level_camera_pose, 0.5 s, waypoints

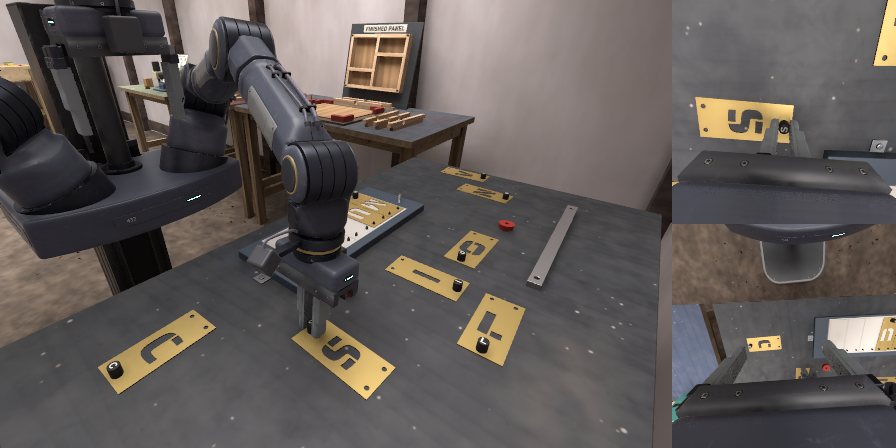R -268 93 462, 0 100 0, 63 0 78, 110. L -32 356 353, -6 100 -6, -74 -1 68, 15. Base. Camera 372, 0 48 88, 100 0 0
R433523366500600500563500578110 L492589338494600494426499568015 B500500500

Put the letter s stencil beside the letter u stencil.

R433523365500600500563500578110 L492583339494600493426500568000
